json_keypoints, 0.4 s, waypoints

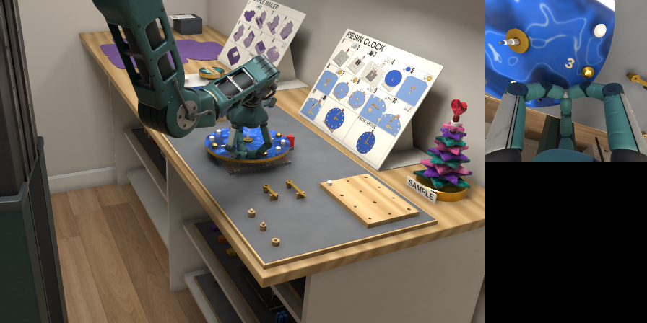R 355 311 893, 0 0 -100, 15 -99 -1, 7, tips 0 -12 136, 10 6 136, -10 6 136. Base. Camera 116 -837 1467, 18 88 -45, 98 -18 4
{"arm": {"points": [355.7, 310.5, 1013.4, 353.1, 324.3, 893.5, 357.2, 297.9, 893.3], "thumb": [0.0, -12.2, 135.8], "index": [9.8, 5.7, 136.1], "middle": [-9.8, 5.7, 136.0]}, "base": [0.0, 0.0, 0.000]}

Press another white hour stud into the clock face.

{"arm": {"points": [356.1, 309.8, 1012.1, 353.9, 320.2, 892.2, 357.0, 300.5, 892.1], "thumb": [0.0, -6.7, 131.9], "index": [2.3, 1.2, 130.1], "middle": [-1.8, 1.2, 130.1]}, "base": [-0.1, 0.0, 0.000]}
